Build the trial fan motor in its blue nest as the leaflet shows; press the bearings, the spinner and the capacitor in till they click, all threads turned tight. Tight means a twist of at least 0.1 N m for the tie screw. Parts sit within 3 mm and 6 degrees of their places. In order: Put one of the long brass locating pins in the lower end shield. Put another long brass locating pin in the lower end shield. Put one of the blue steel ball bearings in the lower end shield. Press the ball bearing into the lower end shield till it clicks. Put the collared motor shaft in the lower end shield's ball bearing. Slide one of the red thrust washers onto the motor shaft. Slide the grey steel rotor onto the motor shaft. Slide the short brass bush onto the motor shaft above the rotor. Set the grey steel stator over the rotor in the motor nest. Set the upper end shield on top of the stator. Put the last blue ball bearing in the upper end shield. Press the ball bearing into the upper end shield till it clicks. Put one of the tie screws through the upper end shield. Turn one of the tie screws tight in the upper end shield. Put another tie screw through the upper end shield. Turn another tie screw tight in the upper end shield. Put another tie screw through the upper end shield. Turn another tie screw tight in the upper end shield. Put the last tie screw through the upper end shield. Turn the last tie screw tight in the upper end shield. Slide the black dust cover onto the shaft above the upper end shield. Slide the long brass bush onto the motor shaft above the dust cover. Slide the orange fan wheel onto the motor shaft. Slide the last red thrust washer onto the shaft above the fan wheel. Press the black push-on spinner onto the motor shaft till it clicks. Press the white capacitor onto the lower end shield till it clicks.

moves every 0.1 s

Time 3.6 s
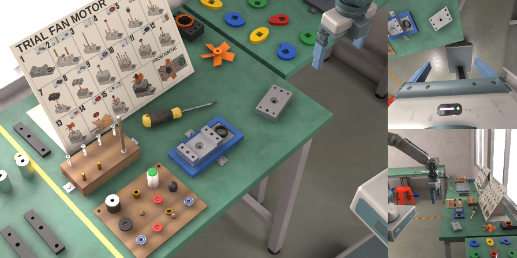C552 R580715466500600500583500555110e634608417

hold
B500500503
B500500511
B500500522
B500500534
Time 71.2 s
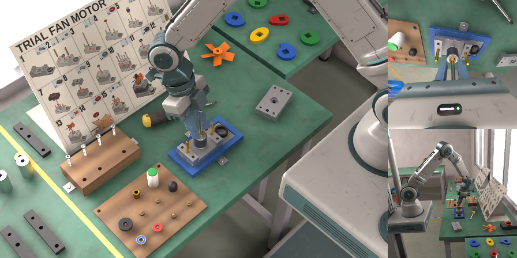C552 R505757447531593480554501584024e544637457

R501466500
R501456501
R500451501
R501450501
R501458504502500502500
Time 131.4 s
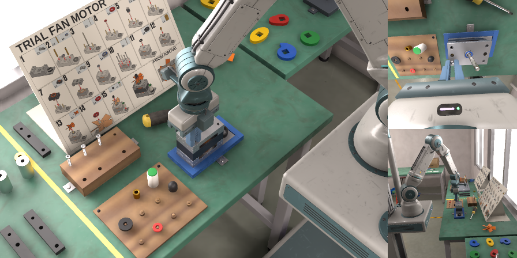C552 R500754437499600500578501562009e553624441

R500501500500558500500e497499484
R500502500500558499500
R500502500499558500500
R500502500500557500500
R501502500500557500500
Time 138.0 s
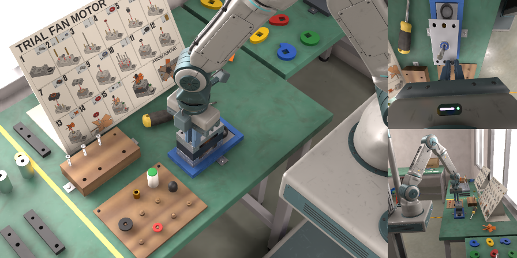C552 R500754437499600500568501427009e551624427

R501502500500558500500
R501502500499558499500
R502502500499554499500e496504476
R502502500500533499500
R502502500501511499500
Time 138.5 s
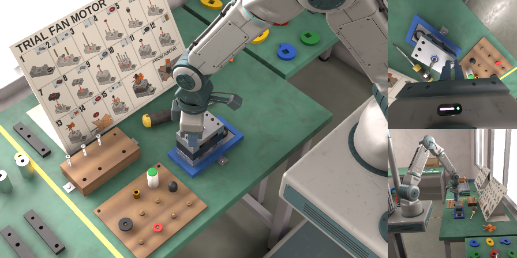C552 R500754437499600500490500400009e549625418

hold
hold
R500500500500500500500
hold
hold
hold
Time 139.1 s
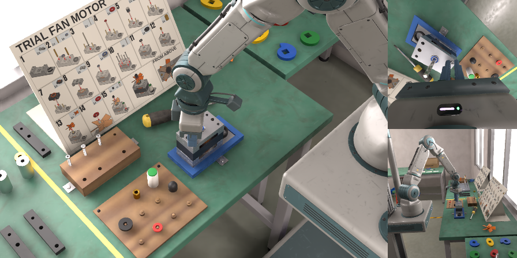C552 R500754437499600501489500401009e549625417

R501501500500475500510
R501501500500451500500
R501501500500442500500
R500500500500442500500
R500500500500443500500
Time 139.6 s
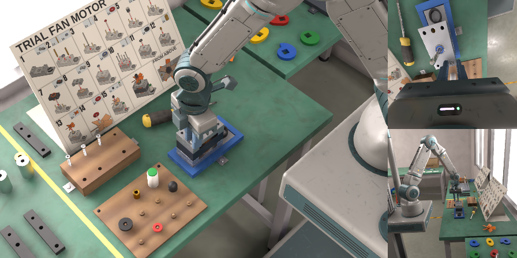C552 R500755437499600500564501423019e550624425

R500500500500443500500
R501500500500443500500
R501500500500443500500
R500500500500443500500
R500500500500443500500
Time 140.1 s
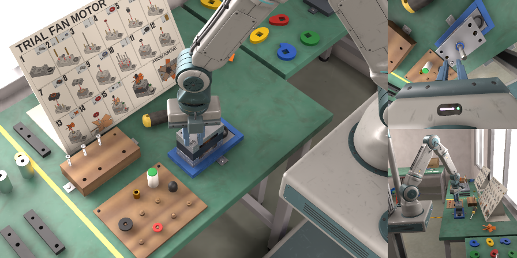C552 R500755437499600500598501520019e551624434

R500499500500443500500e502502522
R500500501500443500500
R500500501500443500500
R500500500500443500500
R500499500501443501500
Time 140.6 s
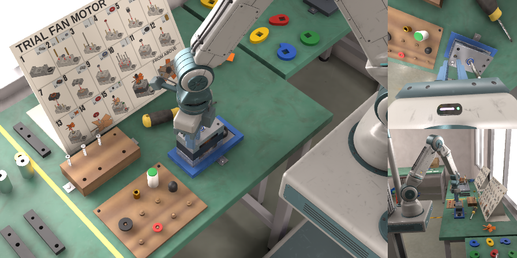C552 R500755437500600500528500596019e552625445

R500500500500443501500
R500500500500443500500
R500500501501443500500
R500500500501443500500e502508524
R500500499500442500500
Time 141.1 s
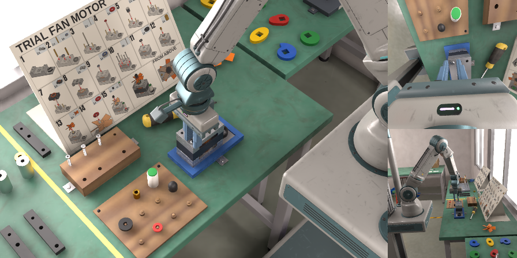C552 R501755437499600501428499570019e554628457

R500500501500443500500
R500500501501443500500
R500500500501443500500
R500500500500443500500
R500500500500443500500
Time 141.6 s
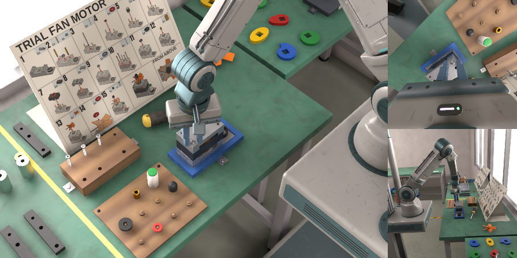C552 R500755437499600500405500469019e555634469

R500500500500451500481
R500500500500491500500
R500500500500534500500
R500500500500554500500e499488480
R500500500500558500500
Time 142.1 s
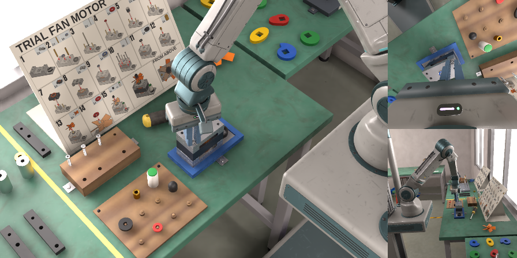C552 R500755437499600500403500474009e555634469

R500500500500559500500
R500500500500558500500
R500500500499558500500
R500501499499558500500
R500501499500558500500
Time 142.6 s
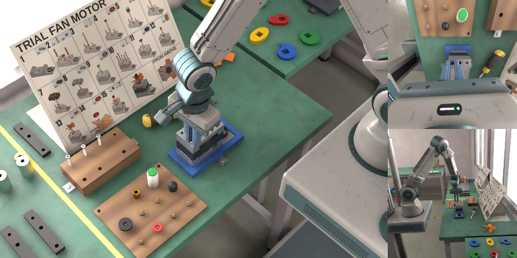C552 R501755437499600500434500575009e554628456

R500501500500558500500
R500501500500557500500
R500501500500557500500
R500501500499558500500e497497484
R500501500499558500500
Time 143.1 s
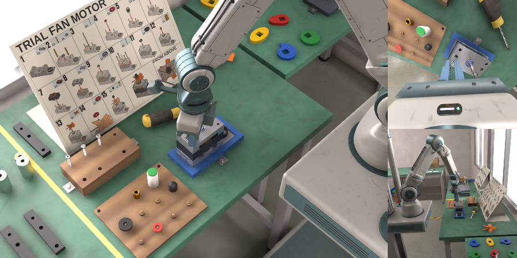C552 R501755437499600500536500593009e552625444

R500501500499558500500
R500501500500558500500
R500501500500558500500
R500501500500557500500
R500501500499557500500
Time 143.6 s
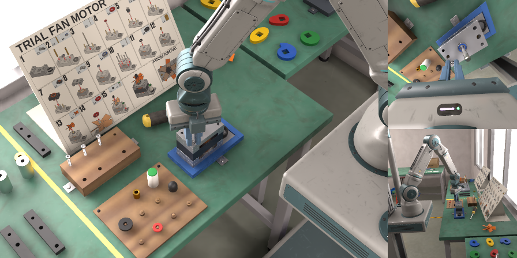C552 R500755437499600501599501511009e551624433

R501501500499558500500
R501501500500558499500
R501501500500555499500
R501501500500542500500
R500500500500482500500
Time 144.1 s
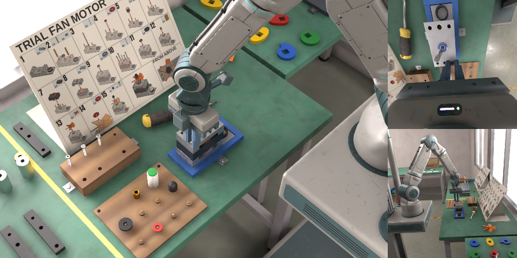C552 R500755437499600500564501423009e550624424

hold
hold
hold
hold
R501501500500475500510
